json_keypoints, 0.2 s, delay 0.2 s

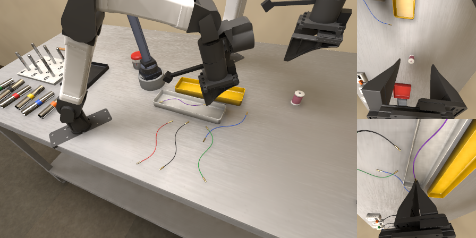R 266 65 58, 10 19 -98, -88 48 0, 2. L 328 304 167, 0 -2 -100, -48 88 -2, 75. Camera 619 -213 478, -61 30 -74, 52 85 -9
{"right": {"points": [253.7, 42.6, 175.5, 275.7, 59.9, 58.3, 256.0, 70.6, 58.3]}, "left": {"points": [327.8, 306.4, 287.1, 305.1, 345.8, 166.3, 350.9, 262.6, 167.9]}}

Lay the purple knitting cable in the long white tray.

{"right": {"points": [255.8, 46.1, 139.9, 278.6, 67.9, 23.6, 261.0, 77.4, 23.7]}, "left": {"points": [327.7, 306.3, 287.1, 305.1, 345.7, 166.3, 350.9, 262.5, 167.9]}}
